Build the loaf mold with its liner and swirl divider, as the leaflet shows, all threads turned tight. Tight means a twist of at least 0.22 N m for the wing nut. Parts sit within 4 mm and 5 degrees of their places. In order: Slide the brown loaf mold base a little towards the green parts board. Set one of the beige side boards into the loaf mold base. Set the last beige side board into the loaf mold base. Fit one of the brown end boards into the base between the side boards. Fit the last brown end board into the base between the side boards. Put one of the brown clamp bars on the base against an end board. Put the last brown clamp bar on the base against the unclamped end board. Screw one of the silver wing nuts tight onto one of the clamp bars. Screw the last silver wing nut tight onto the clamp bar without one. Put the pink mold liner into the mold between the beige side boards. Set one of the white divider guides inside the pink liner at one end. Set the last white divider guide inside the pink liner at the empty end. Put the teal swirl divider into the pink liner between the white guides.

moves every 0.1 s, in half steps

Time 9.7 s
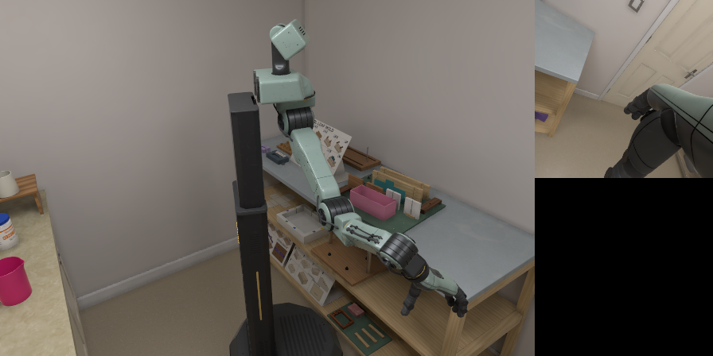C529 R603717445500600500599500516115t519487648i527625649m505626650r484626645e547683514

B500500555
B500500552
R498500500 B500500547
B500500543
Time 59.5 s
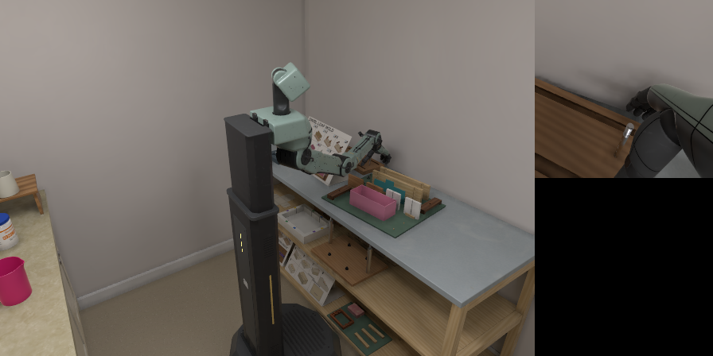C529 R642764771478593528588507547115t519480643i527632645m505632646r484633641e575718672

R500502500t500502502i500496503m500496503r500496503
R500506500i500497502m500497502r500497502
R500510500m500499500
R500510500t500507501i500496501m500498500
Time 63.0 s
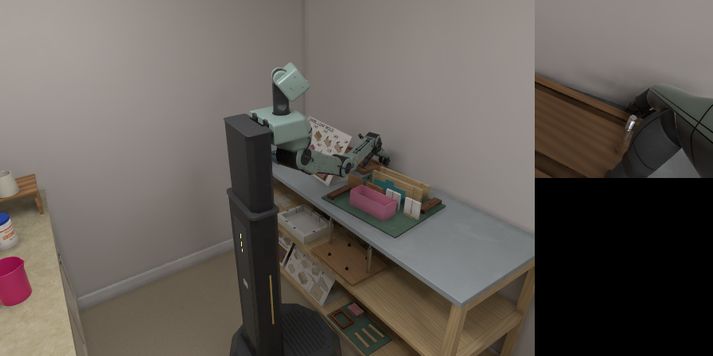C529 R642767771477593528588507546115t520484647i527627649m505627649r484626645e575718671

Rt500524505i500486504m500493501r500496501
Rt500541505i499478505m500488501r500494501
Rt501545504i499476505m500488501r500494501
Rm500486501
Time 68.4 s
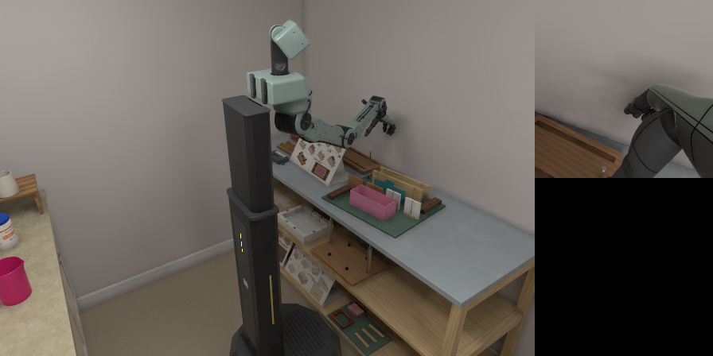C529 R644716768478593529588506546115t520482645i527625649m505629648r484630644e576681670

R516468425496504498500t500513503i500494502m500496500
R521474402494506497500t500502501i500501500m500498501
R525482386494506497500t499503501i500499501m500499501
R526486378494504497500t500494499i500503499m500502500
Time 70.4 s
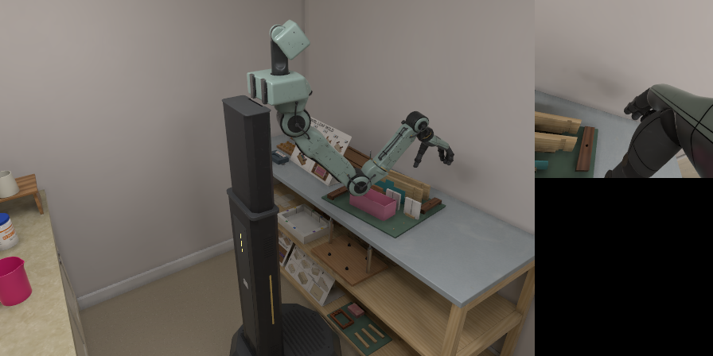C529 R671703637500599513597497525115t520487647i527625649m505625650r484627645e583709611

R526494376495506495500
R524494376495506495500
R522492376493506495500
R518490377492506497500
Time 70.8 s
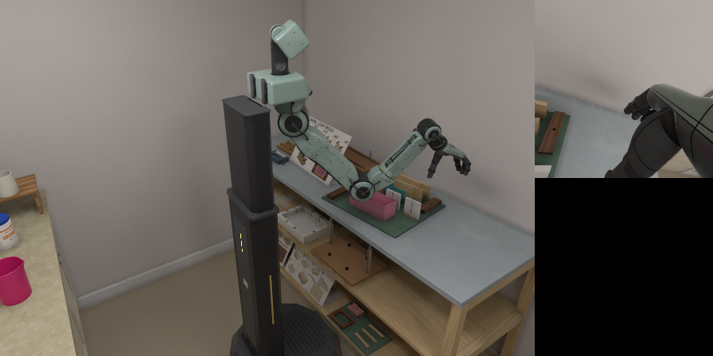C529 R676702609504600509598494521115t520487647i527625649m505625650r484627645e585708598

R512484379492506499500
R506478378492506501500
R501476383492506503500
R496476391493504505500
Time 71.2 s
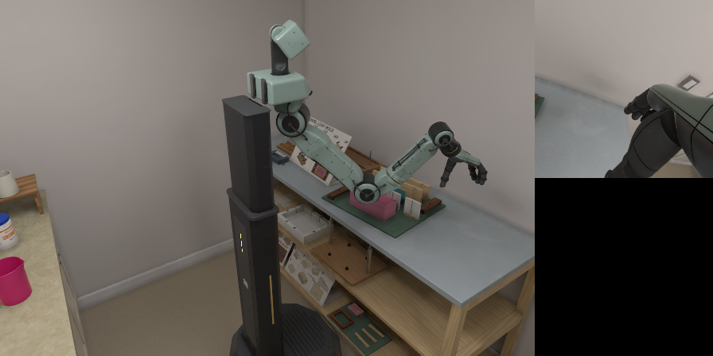C529 R678697582504600504599496517115t520487647i527625649m505625650r484627645e588703585

R495484415493502505500
R495496445496502503500
R497502473498502502500
R499502494498502502500
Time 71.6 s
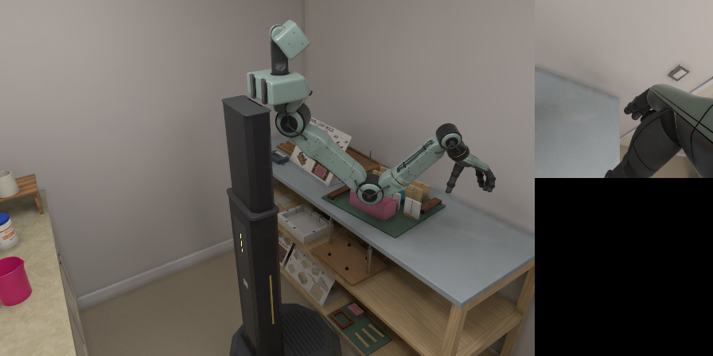C529 R676696568501600501599499515115t520487647i527625649m505625650r484627645e589699578

hold
R500498502
hold
hold
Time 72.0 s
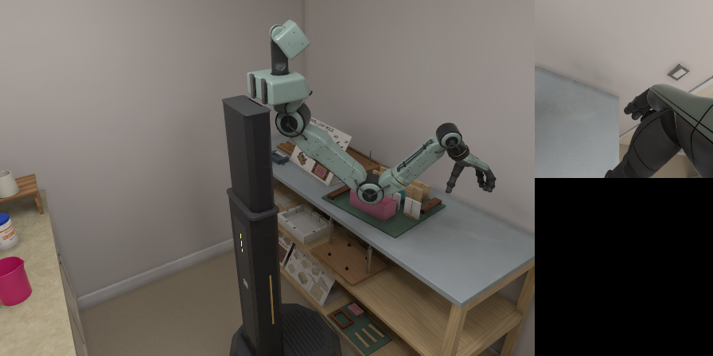C529 R676695568500600500599500515115t520487647i527625649m505625650r484627645e590699578

R500500500
B500500503
B500500508
B500500514
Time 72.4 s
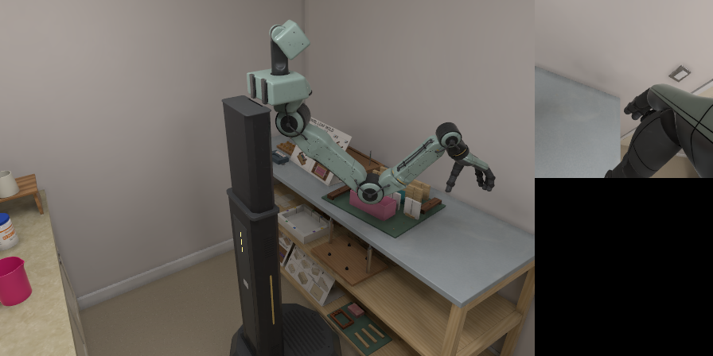C529 R677696570500600500599500516115t520487647i527625649m505625650r484627645e590699579

B500500518
B500500522
R500500502 B500500527
B500500531
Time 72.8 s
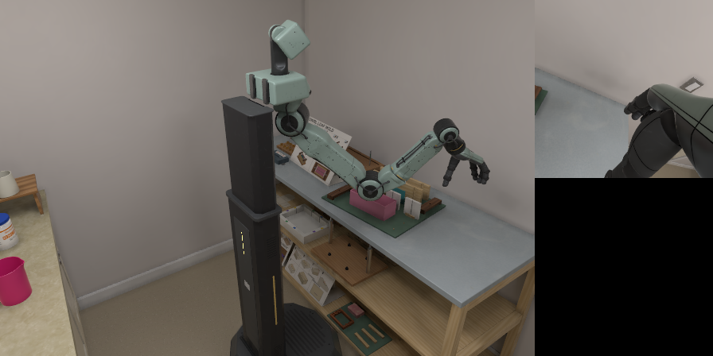C529 R678696584500600500597500524115t520487647i527625649m505625650r484627645e591699585

R500500502 B500500535
B500500539
R499500502 B500500542
B500500546
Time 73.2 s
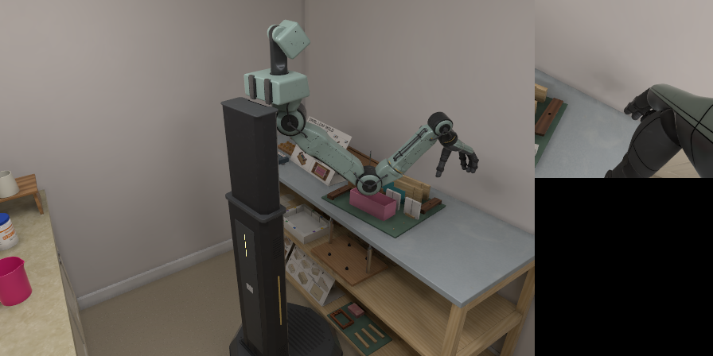C529 R678696606500600500594500535115t520487647i527625649m505625650r484627645e591699596

B500500550
B500500553
B500500555
B500500558
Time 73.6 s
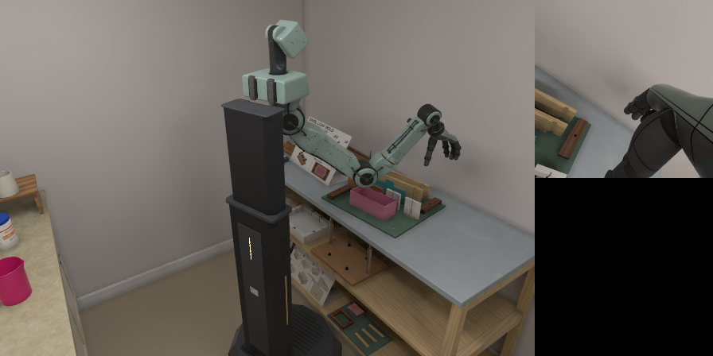C529 R674696636500600500586500551115t520487647i527625649m505625650r484627645e590699611

R499498502500498500500 B500500561
B500500563
B500500565
B500500567
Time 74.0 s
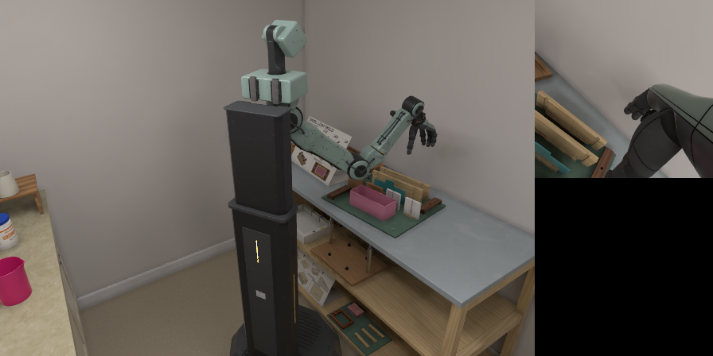C529 R662696670500600500574500567115t520487647i527625649m505625650r484627645e585699628

B500500568
B500500568
B500500570
B500500570
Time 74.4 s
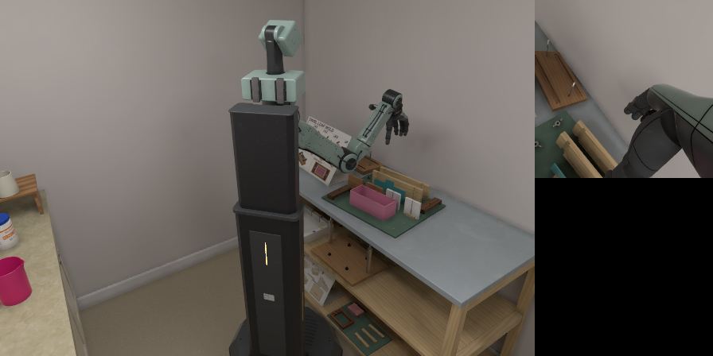C529 R642695703500600500558500582115t520487647i527625649m505625650r484627645e576699646

B500500570
B500500569
B500500569
B500500568
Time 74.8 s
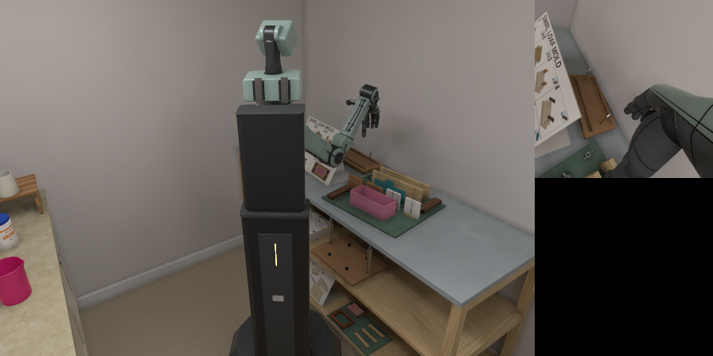C529 R615695731500600500539500592115t520487647i527625649m505625650r484627645e563699661

B500500567
B500500565
B500500563
B500500561
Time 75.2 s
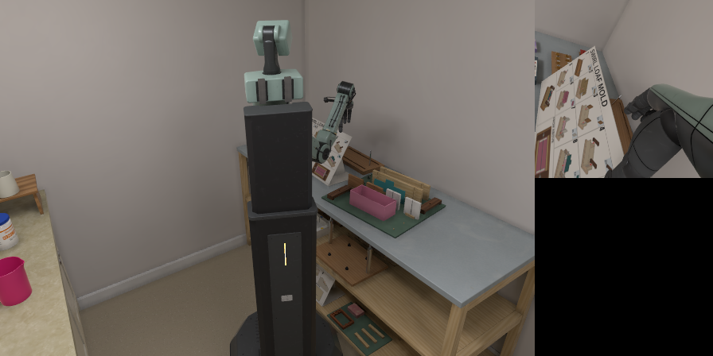C529 R586695751500600500520500598115t520487647i527625649m505625650r484627645e548699673

B500500560
B500500557
B500500553
B500500550
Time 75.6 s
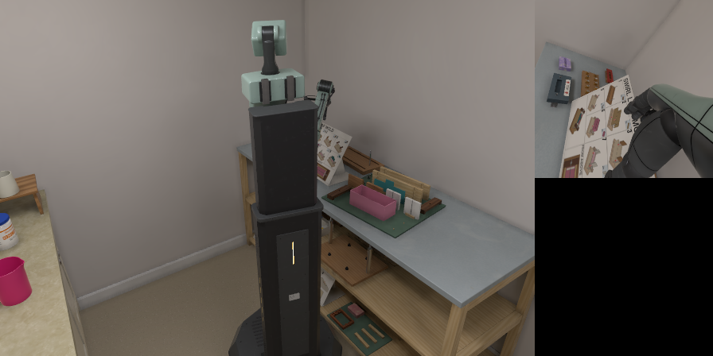C529 R558695764500600500503500600115t520487647i527625649m505625650r484627645e533699680

B500500547
B500500543
R502500498 B500500540
B500500536
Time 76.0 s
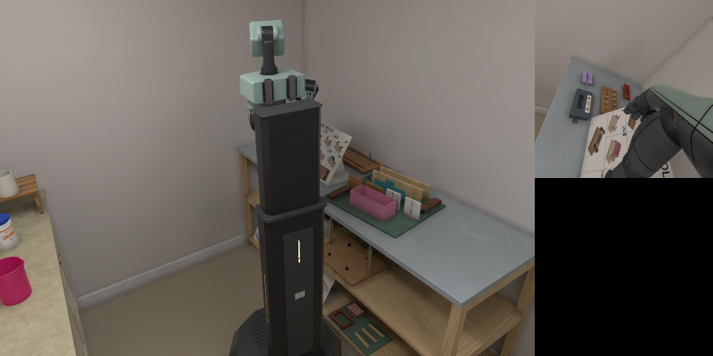C529 R535695770500600500490500599115t520487647i527625649m505625650r484627645e522699684

B500500532
R500500500 B500500527
B500500523
B500500518
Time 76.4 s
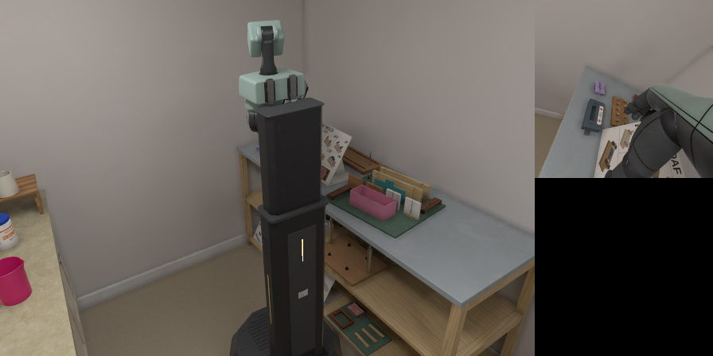C529 R521696772500600500482500598115t520487647i527625649m505625650r484627645e514699685

R502500500500502500500 B500500514
B500500509
B500500505
B503500501
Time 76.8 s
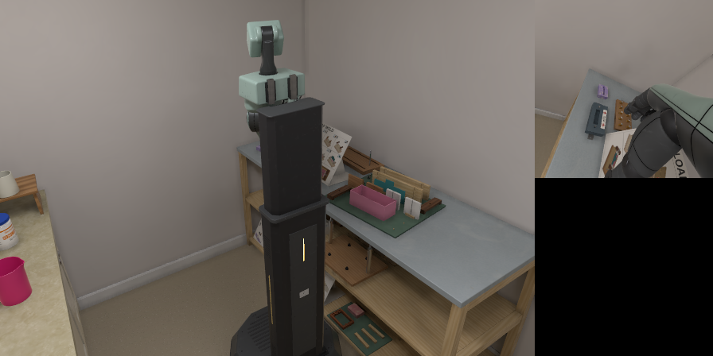C529 R517696773500600500480500598115t520487647i527625649m505625650r484627645e511699686

B511500500
B521500499
B531500499
B539500500
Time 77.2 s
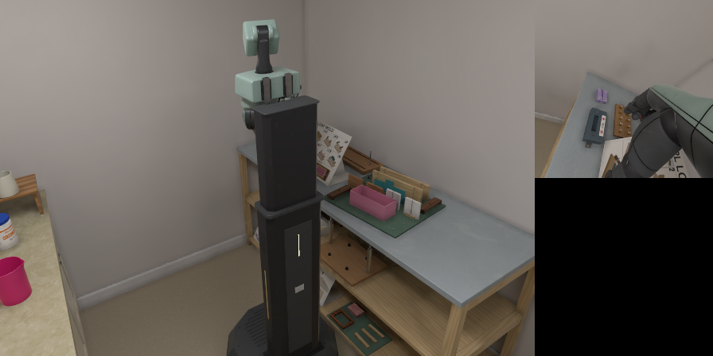C529 R512695782500600500480500598115t520487647i527625649m505625650r484627645e507699693

B546500500
R500500500 B552500500
B556500499
B558500499
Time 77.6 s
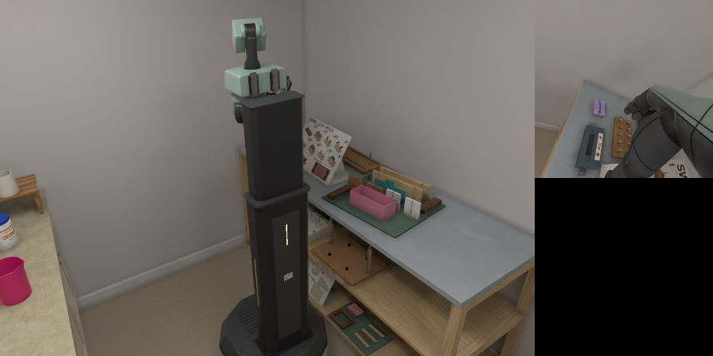C529 R500695802500600500481500598115t520487647i527625649m505625650r484627645e495699713

B558500500
B556500500
B551500500
B545500500
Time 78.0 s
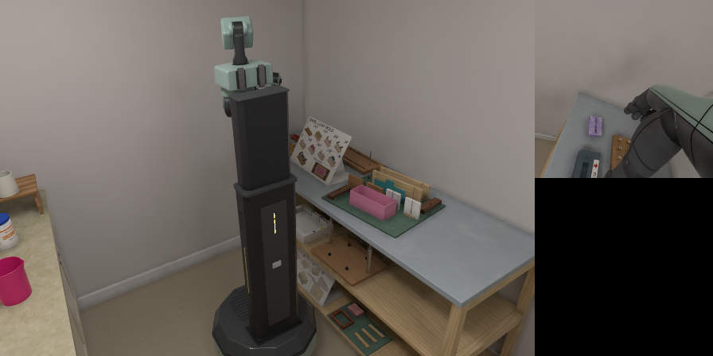C529 R488696824500600500481500598115t520487647i527625649m505625650r484627645e483699734

B537500500
B529500500
B519500500
B509500500
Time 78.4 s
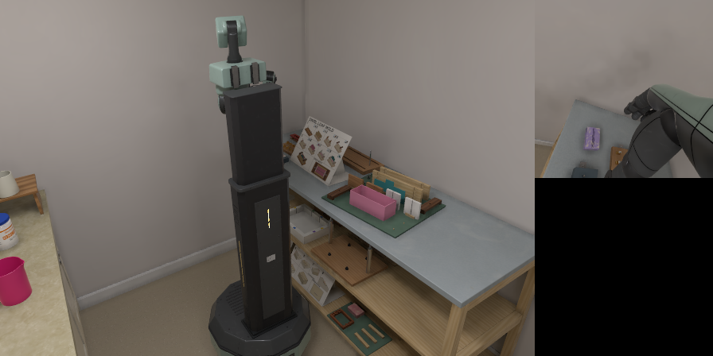C529 R482696834500600500481500598115t520487647i527625649m505625650r484627645e477699746

B502500498
B499500494
B499500490
B500500485
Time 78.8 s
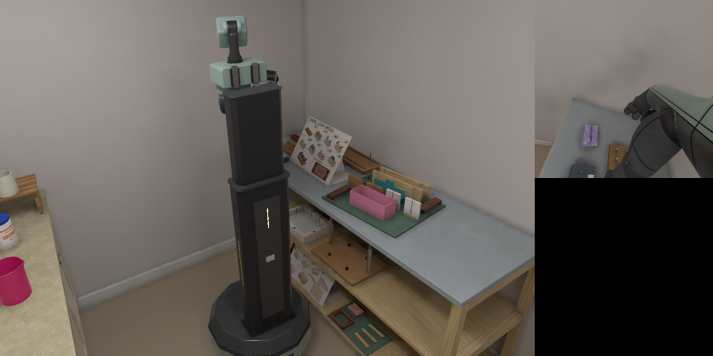C529 R487695832500600500483500598115t520487647i527625649m505625650r484627645e478699746

B501500480
B501500476
R502500498 B501500472
B501500468
